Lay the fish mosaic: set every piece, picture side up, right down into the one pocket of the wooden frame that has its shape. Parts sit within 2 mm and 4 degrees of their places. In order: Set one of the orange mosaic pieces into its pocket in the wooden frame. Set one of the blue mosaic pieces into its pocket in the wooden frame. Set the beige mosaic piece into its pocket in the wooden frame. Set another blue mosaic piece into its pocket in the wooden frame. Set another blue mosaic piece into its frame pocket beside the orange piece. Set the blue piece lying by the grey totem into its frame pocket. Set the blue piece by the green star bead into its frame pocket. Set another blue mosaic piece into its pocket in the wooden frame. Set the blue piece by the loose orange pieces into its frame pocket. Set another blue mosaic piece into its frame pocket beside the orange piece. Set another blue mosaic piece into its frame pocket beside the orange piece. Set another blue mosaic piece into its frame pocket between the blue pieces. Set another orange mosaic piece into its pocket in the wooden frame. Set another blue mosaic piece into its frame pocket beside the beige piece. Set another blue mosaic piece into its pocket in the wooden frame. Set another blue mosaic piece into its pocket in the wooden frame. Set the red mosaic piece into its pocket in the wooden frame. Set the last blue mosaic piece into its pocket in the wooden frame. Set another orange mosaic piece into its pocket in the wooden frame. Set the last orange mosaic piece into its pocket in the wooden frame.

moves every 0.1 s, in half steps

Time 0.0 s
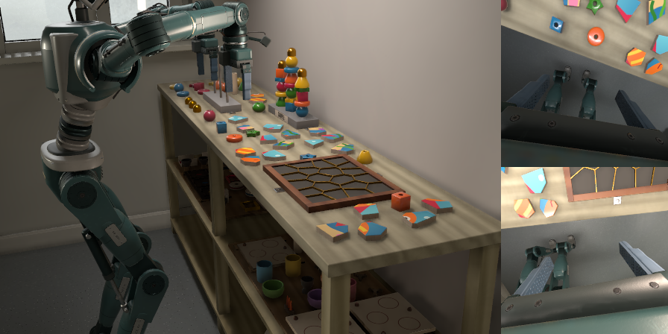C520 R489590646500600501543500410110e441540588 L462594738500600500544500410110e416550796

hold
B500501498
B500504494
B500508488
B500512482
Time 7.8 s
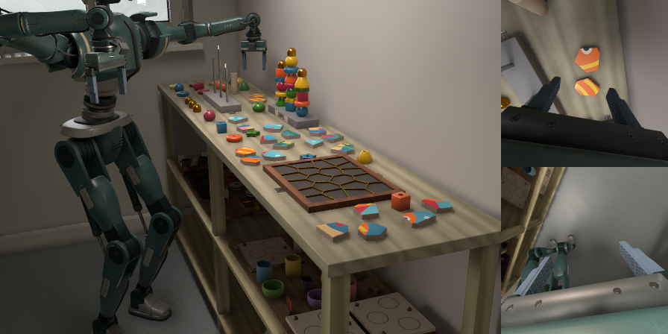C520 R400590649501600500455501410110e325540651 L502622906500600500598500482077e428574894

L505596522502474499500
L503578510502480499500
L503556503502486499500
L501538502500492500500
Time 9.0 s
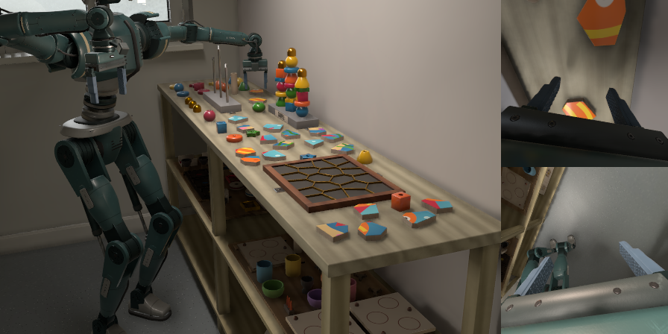C520 R400590649501600500455500410110e325540651 L502641909500600500600500499077e430573894

L501494510502504499503
L501490526504510499500
L501490551512524495500
L504496573519538494500
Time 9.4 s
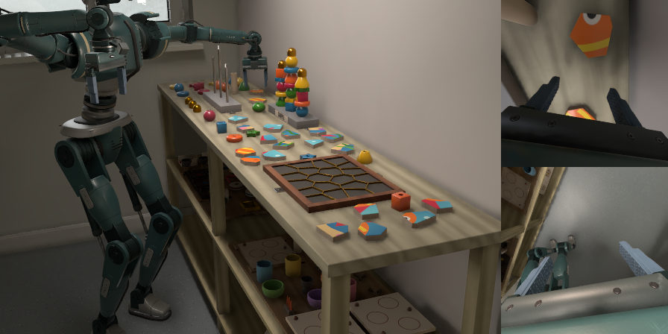C520 R400590649501600500455500410110e325540651 L503639916502600506599498487080e430573894

L502500580522542495500
L501504572520540496500
L501508551516530497500
L502510533512518498500
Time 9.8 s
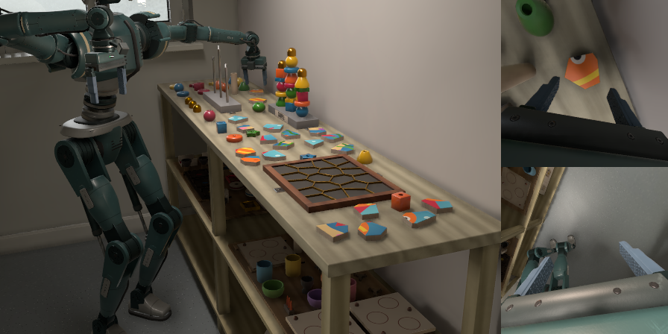C520 R400590649501600500455500410110e325540651 L503640929508598517593499462080e430573894

L501506517506508500500
L500502506503504500500
hold
hold
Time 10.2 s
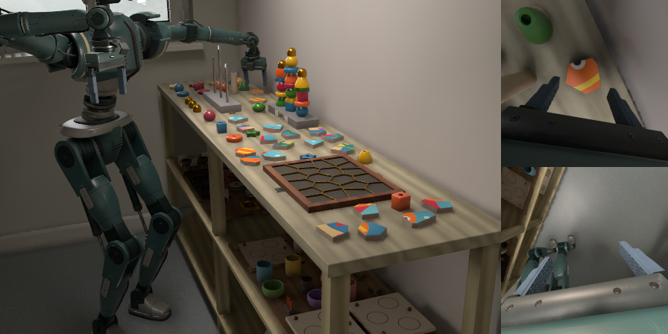C520 R400590649501600500455500410110e325540651 L503641931508598519592500460080e430573894

hold
L500506500
L500510500
L501512502
L500512500
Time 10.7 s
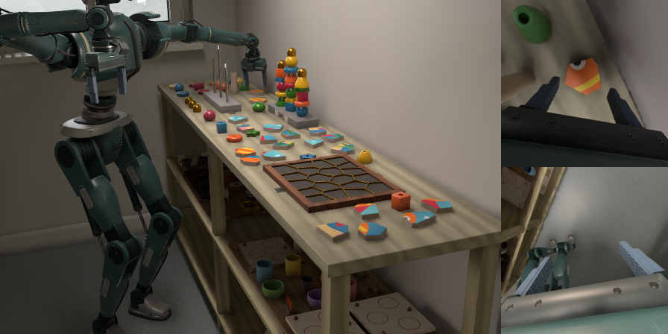C520 R400590649501600500455500410110e325540651 L503643931508598519592500460080e431572894

L500512500
L500512500
L500512500
L500512500
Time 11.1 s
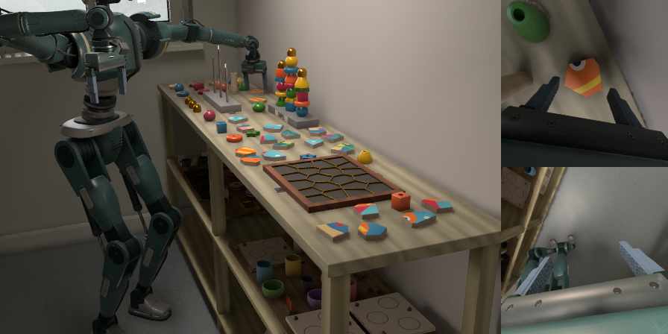C520 R400590649501600500455500410110e325540651 L503645931508598519592500460080e432572893

L500512500
L500512500
L502512499e512488498
L502512499
